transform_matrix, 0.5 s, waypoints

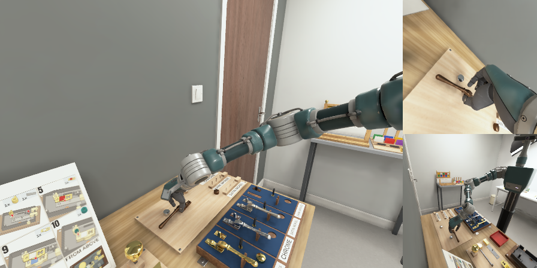R 634 -128 38, -3 -17 -98, 98 -20 0, 13, tips 15 27 124, 15 67 126, 6 44 74, -10 40 66, -21 39 60. Base. Camera 302 313 484, 45 -84 -30, -88 -48 1
matrix: 0.193 0.981 -0.034 0.634 0.965 -0.196 -0.173 -0.128 -0.177 0.001 -0.984 0.038; gripper: 0.013; thumb: 0.015 0.027 0.124; index: 0.015 0.067 0.126; middle: 0.006 0.044 0.074; ring: -0.010 0.040 0.066; little: -0.021 0.039 0.060
base: 0.000 0.000 0.000

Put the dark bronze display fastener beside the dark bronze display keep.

matrix: 0.194 0.981 -0.032 0.634 0.965 -0.196 -0.173 -0.128 -0.176 0.002 -0.984 0.031; gripper: 0.008; thumb: 0.015 0.031 0.124; index: 0.015 0.061 0.126
